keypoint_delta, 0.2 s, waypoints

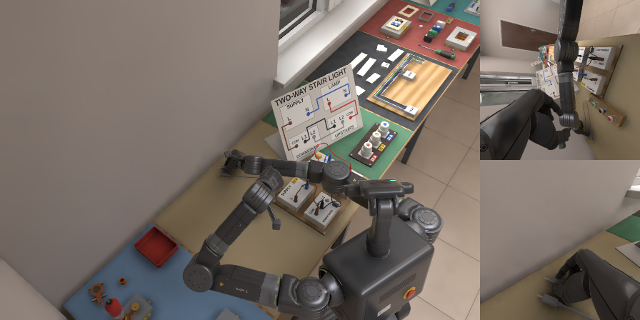R -101 1360 1069, -56 82 4, 7 0 100, 0, tips 16 36 124, 16 58 125, 6 44 71, -10 41 62, -21 40 56. L 41 1100 783, -37 77 52, -81 0 -58, 16, tips 15 -25 124, 16 -68 125, 7 -44 74, -10 -40 66, -21 -39 59. Base. Camera 1379, -2 78 63, 100 3 0

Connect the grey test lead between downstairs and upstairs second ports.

R496455494507505506504502506t500511497i501490497m500500497r500500497l500500498 L500500500497500497504500502t500500500i500500500m500500500l500500500 B500500500
